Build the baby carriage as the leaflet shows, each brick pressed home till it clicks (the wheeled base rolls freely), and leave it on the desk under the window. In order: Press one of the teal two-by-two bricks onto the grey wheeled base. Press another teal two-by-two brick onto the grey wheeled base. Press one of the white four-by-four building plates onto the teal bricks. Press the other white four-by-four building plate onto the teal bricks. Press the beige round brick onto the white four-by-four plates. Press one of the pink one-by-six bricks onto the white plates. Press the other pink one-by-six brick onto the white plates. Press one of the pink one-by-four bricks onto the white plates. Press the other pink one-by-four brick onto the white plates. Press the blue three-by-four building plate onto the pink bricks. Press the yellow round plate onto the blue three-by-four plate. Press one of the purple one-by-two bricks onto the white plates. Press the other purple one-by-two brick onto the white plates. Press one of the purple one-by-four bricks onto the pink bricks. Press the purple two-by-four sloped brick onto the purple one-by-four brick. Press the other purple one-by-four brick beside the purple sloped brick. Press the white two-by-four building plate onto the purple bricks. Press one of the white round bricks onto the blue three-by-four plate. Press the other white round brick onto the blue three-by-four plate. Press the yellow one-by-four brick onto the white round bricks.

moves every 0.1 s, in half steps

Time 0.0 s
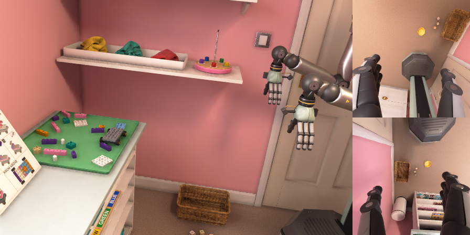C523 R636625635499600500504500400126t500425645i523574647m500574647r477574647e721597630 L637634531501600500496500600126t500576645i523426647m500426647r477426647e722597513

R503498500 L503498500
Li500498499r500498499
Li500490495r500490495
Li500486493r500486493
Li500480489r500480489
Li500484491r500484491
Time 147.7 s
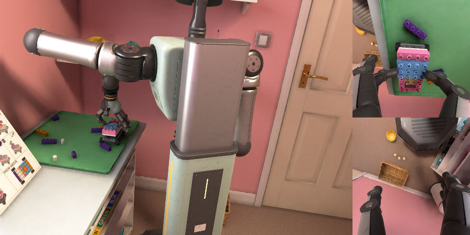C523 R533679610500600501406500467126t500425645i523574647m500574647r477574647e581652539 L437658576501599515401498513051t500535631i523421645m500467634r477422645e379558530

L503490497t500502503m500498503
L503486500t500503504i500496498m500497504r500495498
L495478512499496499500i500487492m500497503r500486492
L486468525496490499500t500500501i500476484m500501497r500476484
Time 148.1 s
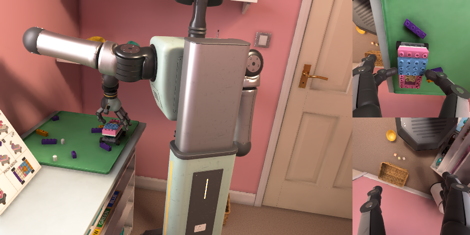C523 R534679610500600501406500467126t500425645i523574647m500574647r477574647e582652539 L436656577501599515401499512057t500538635i523418643m500463638r477417643e379557529

L476460545494484497500t500493494m500505492
L467460564493478496500t500493493m500509493e510468522
L460480572490476496500t500495494m500504496
L460510574490476496500t500498497m500504499
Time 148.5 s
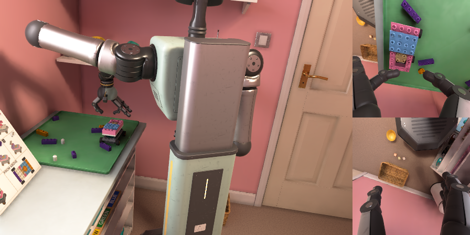C523 R534679610500600501406500467126t500425645i523574647m500574647r477574647e582652539 L429649590502600510400502497044t500532630i523398630m500470631r477398630e381551533

L461544570491476495500t500496499m500504500
L464564564494476495500t500501504i500501501m500507497r500501501
L465576563494478495500t500504503i500500499m500501500r500500499
L468576557496480496500t500501500m500501500r500500499e520534556
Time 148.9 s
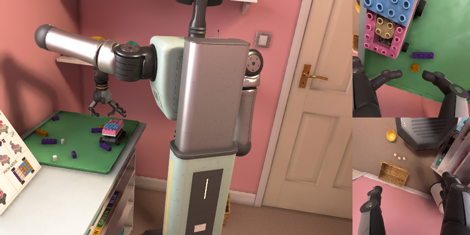C523 R533679610500600501406500467126t500425645i523574647m500574647r477574647e582652539 L421662605505600503402505479039t500532631i523398630m500475629r477398630e384557545

L476560545497484497500t500498498i500499499m500499501r500499499e516528542
Re499500501 L483538531500490497500i500498498e513520530
L492518515501494499500
L499502504500498500500t500497499m500503499r500501501
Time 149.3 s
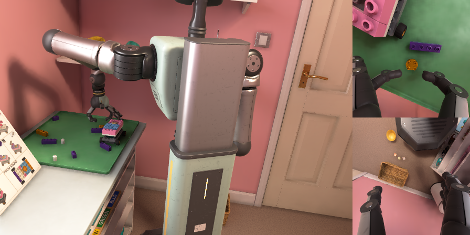C523 R533678610500600501406500467126t500425645i523574647m500574647r477574647e582652539 L416671612507600502405507470039t500531629i523400632m500474630r477397628e387561552

Lt500497500i500496496m500499500
Li500496496m500499500
L501500499
L504508498
